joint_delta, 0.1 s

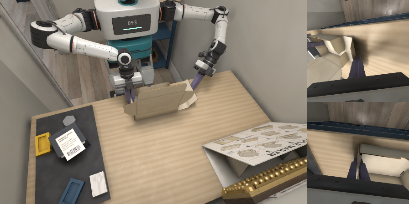R joints 114 28 -114 112 -95 69 -94, 483 -100 29, 34 -2 -94, 3 100 -1, 9. L joints 88 74 -90 108 -71 52 -147, 501 234 44, 34 -56 -76, 1 81 -59, 0. Torso joints 230. Base. Camera 938 -168 751, -50 21 -84, 31 95 6

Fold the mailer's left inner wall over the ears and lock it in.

R498499501498500495499498 L503487509512507492523530 B500500500
